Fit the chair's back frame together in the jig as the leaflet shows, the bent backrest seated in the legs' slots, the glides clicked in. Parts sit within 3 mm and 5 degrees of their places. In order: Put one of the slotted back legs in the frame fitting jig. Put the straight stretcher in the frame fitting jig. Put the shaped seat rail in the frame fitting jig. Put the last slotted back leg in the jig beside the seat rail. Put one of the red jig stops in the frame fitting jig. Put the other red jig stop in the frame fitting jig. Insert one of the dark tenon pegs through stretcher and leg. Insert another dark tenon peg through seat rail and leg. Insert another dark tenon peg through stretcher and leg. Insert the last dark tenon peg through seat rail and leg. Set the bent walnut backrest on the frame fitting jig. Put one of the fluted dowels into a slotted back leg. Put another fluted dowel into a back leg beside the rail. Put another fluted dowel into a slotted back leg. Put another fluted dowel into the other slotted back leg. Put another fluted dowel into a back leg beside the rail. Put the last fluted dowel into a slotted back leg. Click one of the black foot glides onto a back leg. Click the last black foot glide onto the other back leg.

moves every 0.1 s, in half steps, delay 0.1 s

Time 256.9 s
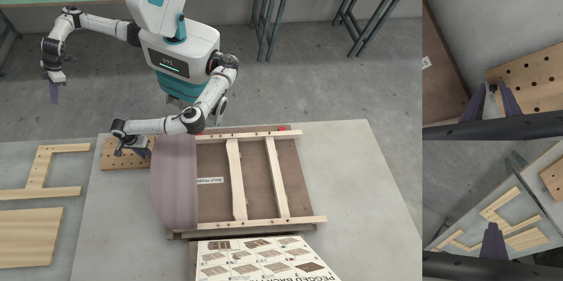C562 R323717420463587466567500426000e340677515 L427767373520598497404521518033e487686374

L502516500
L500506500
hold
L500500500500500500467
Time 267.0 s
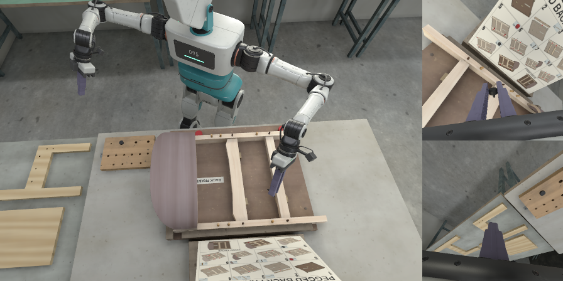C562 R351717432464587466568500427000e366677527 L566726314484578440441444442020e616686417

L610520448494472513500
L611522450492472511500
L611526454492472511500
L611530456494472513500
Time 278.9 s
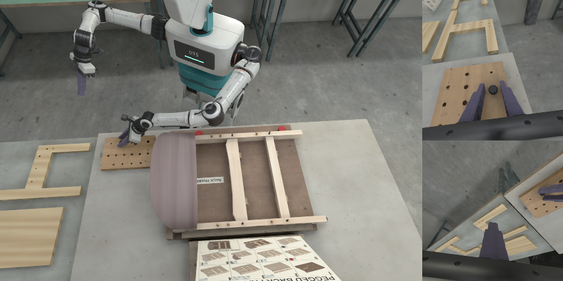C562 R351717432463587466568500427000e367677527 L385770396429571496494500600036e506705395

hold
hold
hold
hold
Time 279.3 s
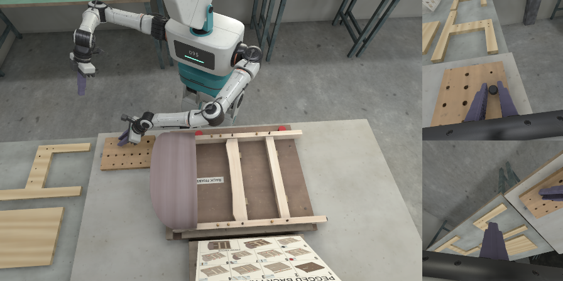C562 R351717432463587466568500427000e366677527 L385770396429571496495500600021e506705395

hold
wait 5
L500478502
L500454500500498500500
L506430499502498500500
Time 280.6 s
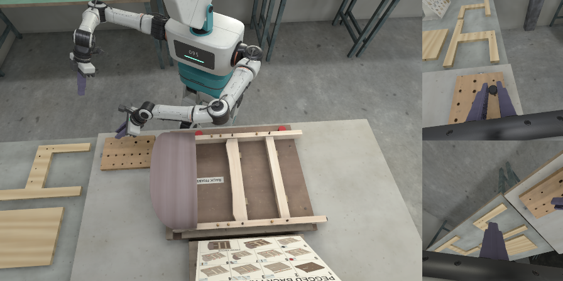C562 R351717432464587466568500427000e366677527 L392745395428570497489493599020e515692388

L575428494522488505500
L586440491526486505500
L590446490527484506500
L596456491529482506500
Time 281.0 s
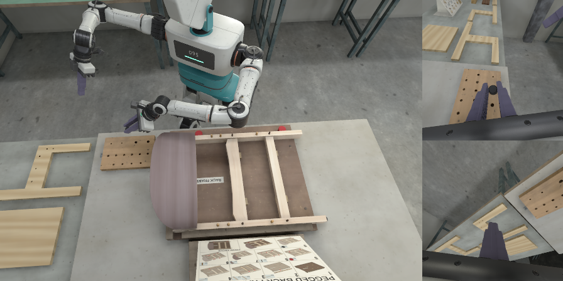C562 R351717432464587466568500427000e367677527 L408733394426567500480477595020e529688382

L598462489529482506500
L600470489529482506500
L600474489531482506500
L603478487531480506500e615506517
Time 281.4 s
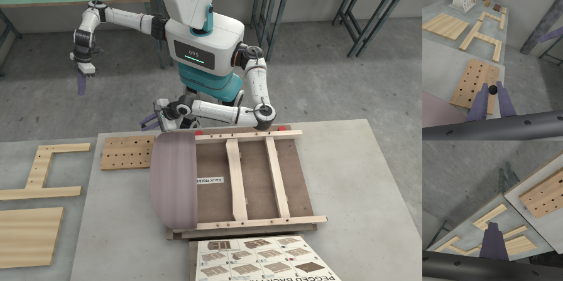C562 R351717432464587466568500427000e366677527 L429724391422563504469457585020e553688379

L603480487531480506500e615504527
L605486488531482506500e618504538
L605490486531482506500
L605492486531480508500
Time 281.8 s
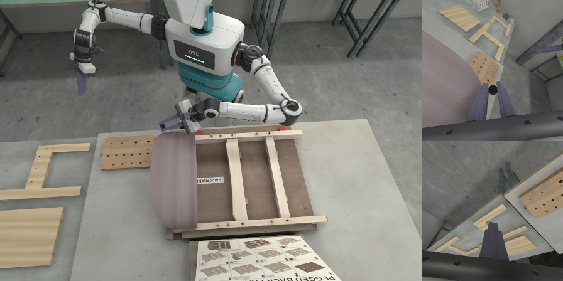C562 R351718432464587466568500427000e366677527 L452720388418557506460437567020e579689385

L603494487531480508500
L601500487529482506500
L593504486527484506500
L570510489522488505500
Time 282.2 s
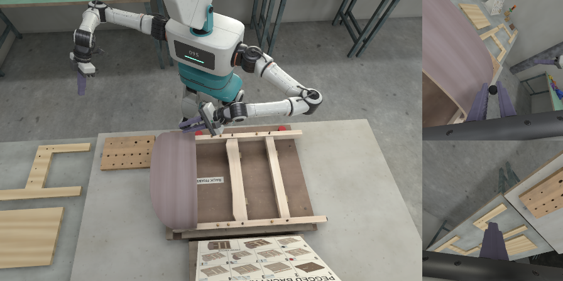C562 R351717432464587466568500427000e367677527 L477719385414551505456421542020e606691404

L543512492514492502500
L521508495506496501500
L506504497502498500500
hold
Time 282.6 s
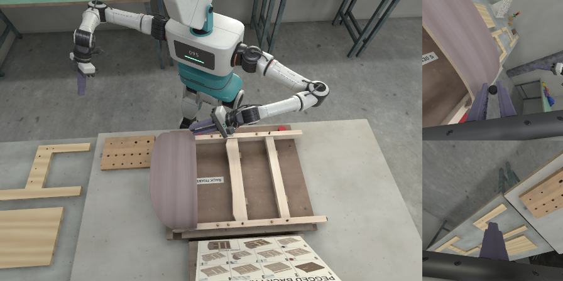C562 R351717432464587466568500427000e367677527 L483721384413549505456418536020e611690409

hold
hold
B500500506
B500500517
B500500530
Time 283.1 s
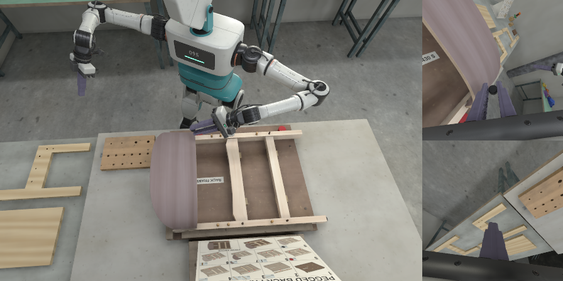C562 R352717430464587466569500428000e366677526 L484721384413549504455418535020e611690410

R500500498 L502500500 B500500542
R501500496 L502500500 B500500552
R502500498 L502500500 B500500561
B500500568
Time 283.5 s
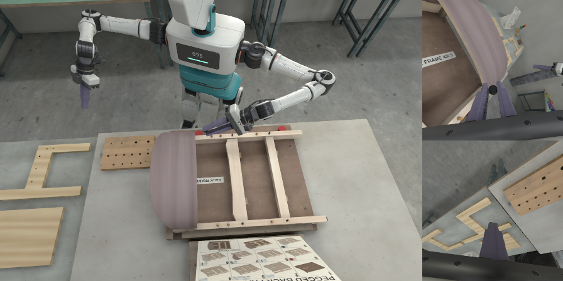C562 R362717410469587461578500438000e364677509 L500721383413549492450418528020e621690424

R502498500 L502500500 B500500572
R500498498 B500500575
B500500576
B500500574
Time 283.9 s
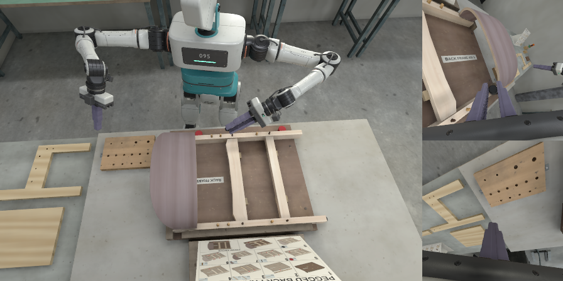C562 R389717377480587455591500460000e365677471 L528721386418549470445418515020e636690460

B500500570
B500500565
B500500558
R500500502 B500500548
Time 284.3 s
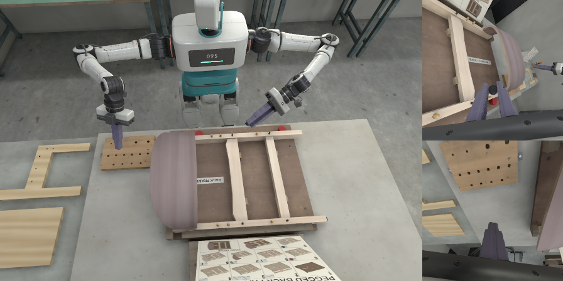C562 R412717359488587452597500477000e371677449 L548721393425549456443418505020e640690482

L498500500 B500500538
R498500502 B500500526
B500500514
R496500501 L498500498
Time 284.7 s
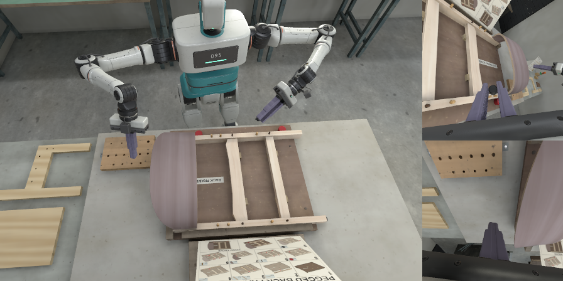C562 R426717351493587451599500487000e377677434 L558721398430549449443418499020e640690499

hold
hold
L500500500
hold
hold
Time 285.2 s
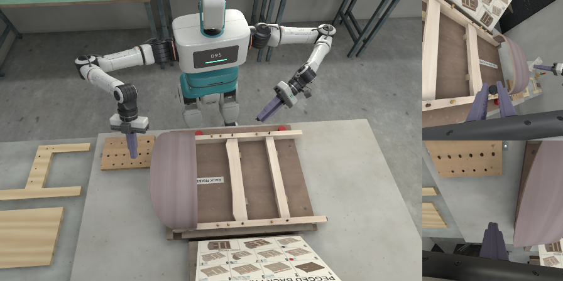C562 R426717351494587451599500487000e377677434 L558721398430549448443418499020e640690499

L522494503505496505500
L548488504511490510500
L572490507518486515500
L589496510522484517500
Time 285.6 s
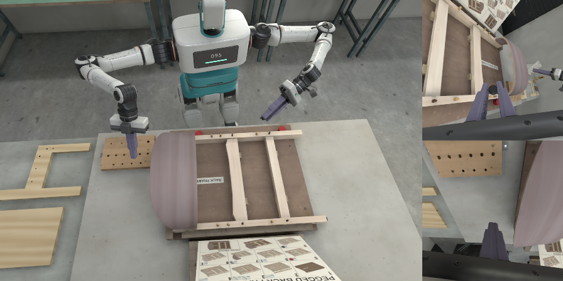C562 R426717351494587451599500487000e377677434 L565719399430549448447415491020e640689502

L597504511524482517500
L599512511526480518500
L599520511526480520500
L599526511526480520500
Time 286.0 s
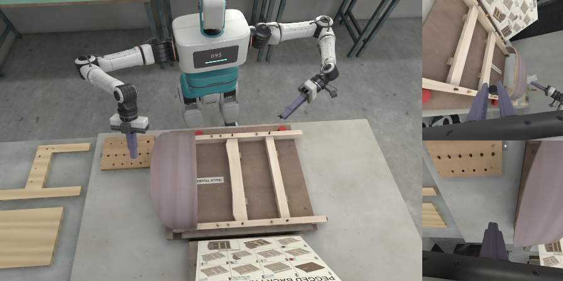C562 R426717351494587451599500487000e377677434 L589721401431549447465413466020e639687512

L597532511526482518500
L598538509524482517500
L594548508524482517500
L589558510522482515500
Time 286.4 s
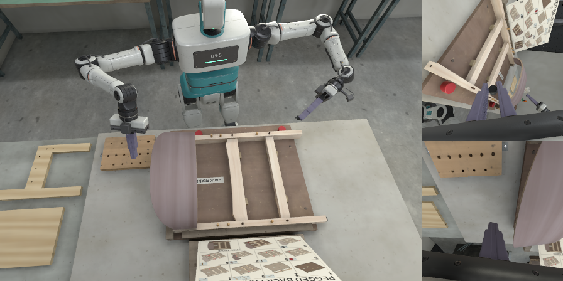C562 R426717351494587451599500487000e377677434 L611729403431549447483418446020e639688512

L584568509520482515500
L574574508519484513500
L564584506517488510500
L552592505515490508500
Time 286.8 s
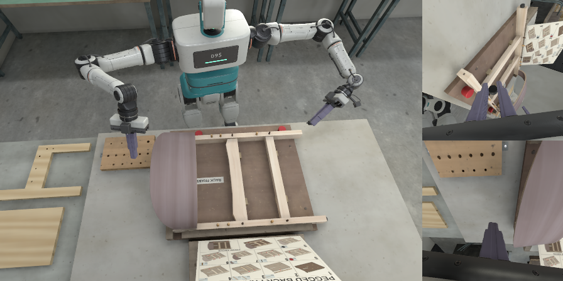C562 R426717351494587451599500487000e377677434 L625743405432549446497424435020e640690508

L536596503509492505500
L524590503506494503500
L514570502504496503500e500520468
L506548501
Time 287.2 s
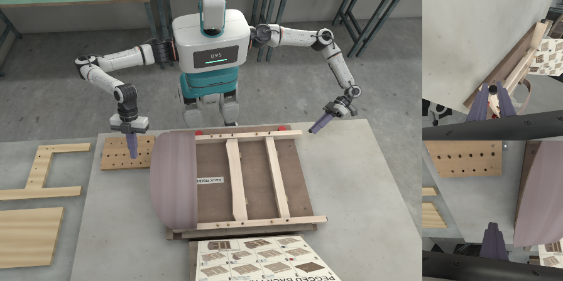C562 R426717351494587451599500487000e377678434 L633765406432549446505429430020e640697498

L502522498
hold
hold
hold
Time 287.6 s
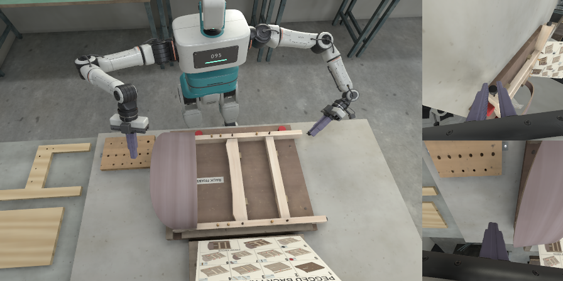C562 R426717351494587451599500487000e377678434 L633768406432550446504429430020e640698496

hold
hold
L502498498
hold
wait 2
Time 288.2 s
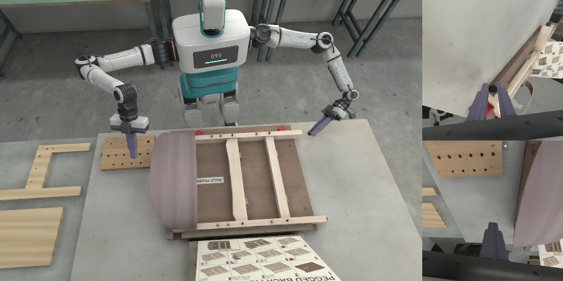C562 R426717351494587451599500487000e377678434 L633767406432550446504429430020e640698496

L486502500
L472504500
L468504500
L470504498500500498500
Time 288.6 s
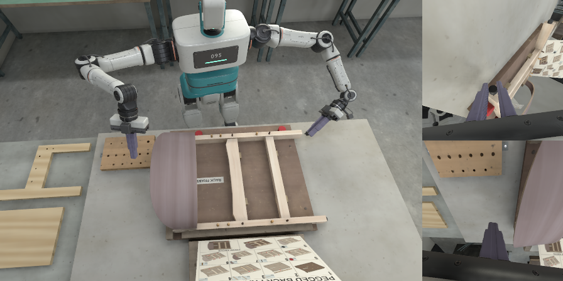C562 R426717351494587451599500487000e377678434 L629768406432550446504429430020e640698498

L476504499
L478502499
L478500499
L476498499
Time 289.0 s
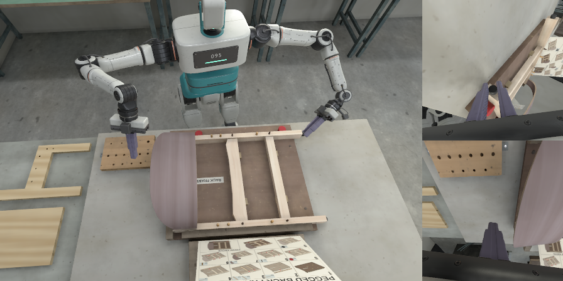C562 R426717351494587451599500487000e377678434 L623768405433550446504429430020e640696500

L474498499
L470498498
L470498498
L470498498
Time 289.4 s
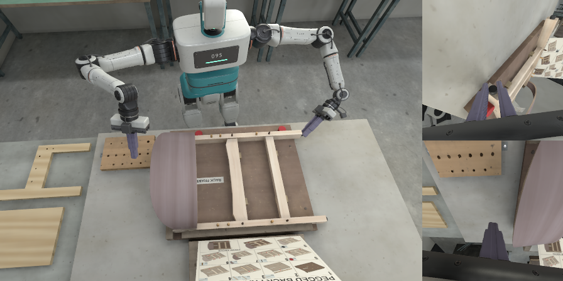C562 R427717351493587450599500487000e378678434 L623768405436552444504429430020e640695503

R496502499 L468498498
hold
R496498499 L472498498
R498484500 L486498500499504504500
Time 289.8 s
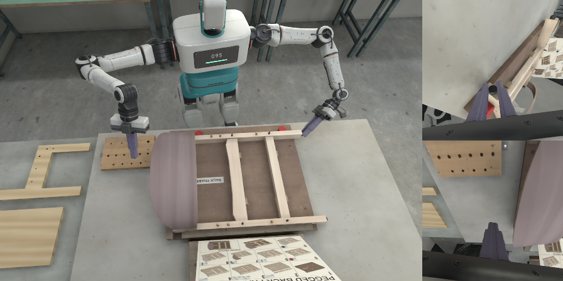C562 R427717351493587451599500487000e377678434 L623768405436552444504429430020e640695503

R498466500 L498500500500500500516
R498446502 L500500498
R500430500 L502498498
R502430500 L516488500
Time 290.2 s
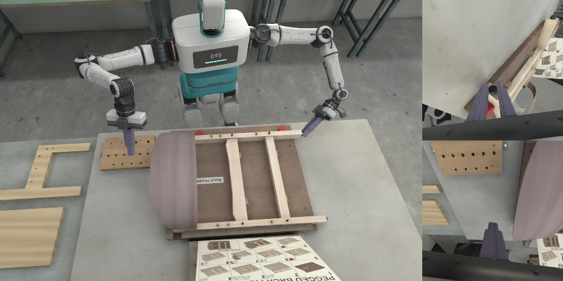C562 R426708351494587450599500487000e378676433 L622768405436552444504429430029e640695503

R502440500500500500540 L532474502
R500472500500500500540 L528448502
R500504498500500500540 L514424502
R498514500500500500540 L504410501
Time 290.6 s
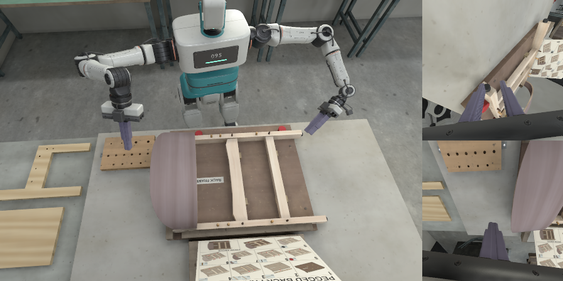C562 R426698351494587451599500487000e381671430 L628760406436552444504429430036e640694504

R498506500500500500540 L502406500
R500500500500500500540 L502412500
R502500500500500500534 L500424500500500502540
L498458500500500502540
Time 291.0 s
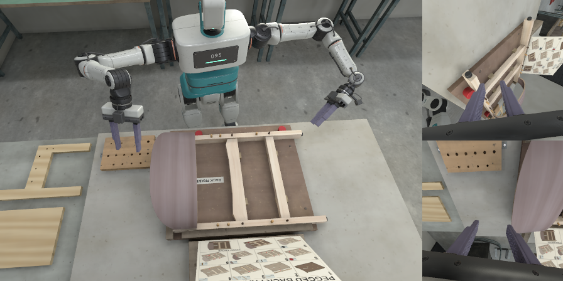C562 R426700351494587451599500487077e380672431 L628740406436552444504429429036e639689509

L498492500500500500540
L500506500500500500540
L502504500500500500536
L500502500
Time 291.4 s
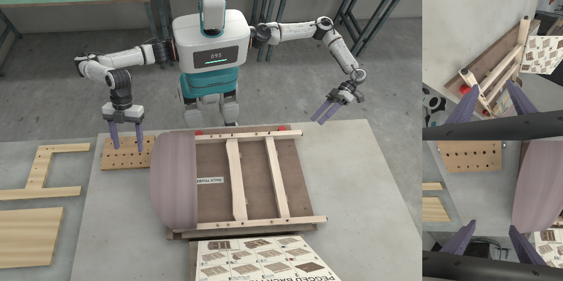C562 R426700351494587451599500487080e380672431 L628737406436552444504429429077e639689510

hold
hold
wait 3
L502502500
hold
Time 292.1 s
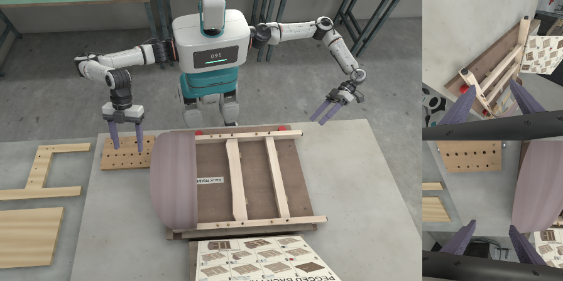C562 R426700351494587451599500487080e380672431 L628738406436552444504429429081e639689510

hold
hold
hold
hold
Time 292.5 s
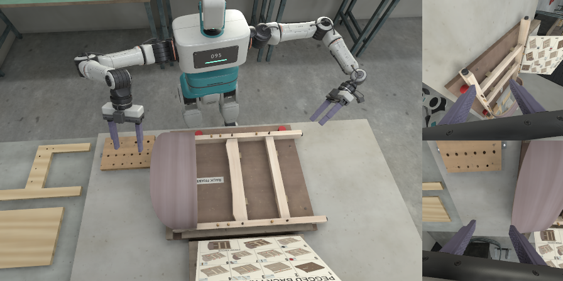C562 R426700351494587451599500487080e380672431 L628738406436552444504429429081e639689510

hold
hold
hold
hold
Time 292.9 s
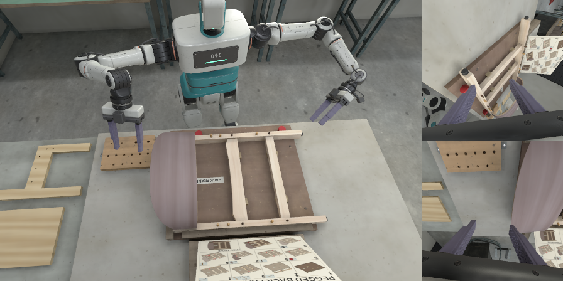C562 R426700351494587451599500487080e380672431 L628738406436552444504429429081e639689510

done
